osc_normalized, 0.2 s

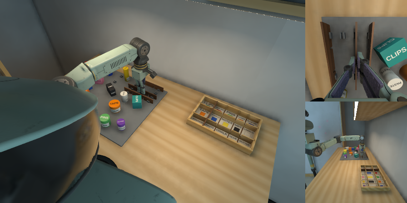R 792 132 37, 0 0 -100, -98 20 -1, 3. Base. Camera 143 -173 677, 65 25 -71, 35 -94 0

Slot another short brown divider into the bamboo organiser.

[0.001, 0.000, 0.143, 0.000, 0.000, 0.000, 1.00, 0.000, 0.000, 0.000]
